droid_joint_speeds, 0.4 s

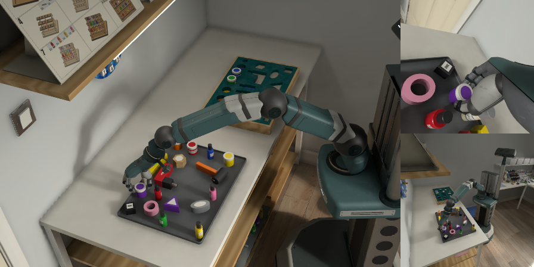R joints -7 49 62 32 0, 791 104 49, 0 0 -100, 99 12 0, 34, tips 15 21 124, 21 70 126, 4 70 125. Torso joints 470. Base. Camera 482 1290 1338, 5 -75 -66, -100 -2 -6

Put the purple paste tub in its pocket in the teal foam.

[0.06, -0.24, -0.10, 0.34, -0.01, 0.80, 0.002, 0.005, 0.000, 0.000, -0.003, 0.000, 0.000, 0.000, 0.000, 0.000, 0.000, 0.000, 0.000]
